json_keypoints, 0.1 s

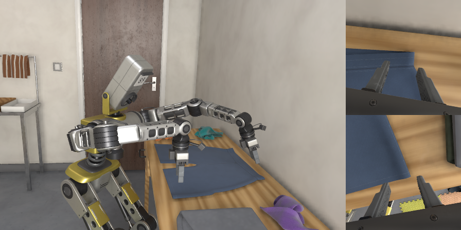R 454 -68 871, 2 1 -100, 62 -78 0, 50. L 659 314 871, 33 22 -92, 55 -84 0, 50. Base. Camera 914 -916 1363, -50 83 -24, 85 52 5
{"right": {"points": [451.2, -69.2, 990.5, 431.9, -40.2, 870.5, 475.5, -94.8, 870.6]}, "left": {"points": [620.0, 288.4, 981.1, 678.5, 285.0, 870.7, 640.1, 343.7, 870.8]}, "base": [0.0, 0.0, 0.000]}

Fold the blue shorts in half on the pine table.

{"right": {"points": [453.4, -63.8, 964.5, 430.5, -36.9, 844.6, 475.5, -90.4, 844.5]}, "left": {"points": [633.7, 283.5, 954.8, 693.6, 281.4, 845.1, 654.1, 339.4, 844.9]}}
